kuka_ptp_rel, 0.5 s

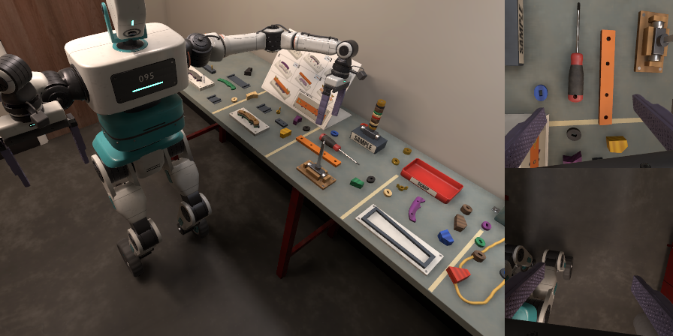R joints -5 112 36 124 -54 100 -135, 295 -328 278, 0 0 -100, 0 -100 0, 128. L joints 65 83 -55 69 96 -97 -1, 404 593 124, 8 -20 -98, 21 -95 22, 128. Torso joints 320. Base. Camera 1054 -344 889, -54 47 -70, 62 78 5

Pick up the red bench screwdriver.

R: PTP_REL {A1 -0.06, A2 -0.26, A3 -0.19, A4 0.35, A5 -0.30, A6 -0.19, A7 0.14}
L: PTP_REL {A1 16.78, A2 -7.62, A3 -16.66, A4 -5.94, A5 -5.37, A6 -1.63, A7 -5.62}
SET_torso({t1 2.5})
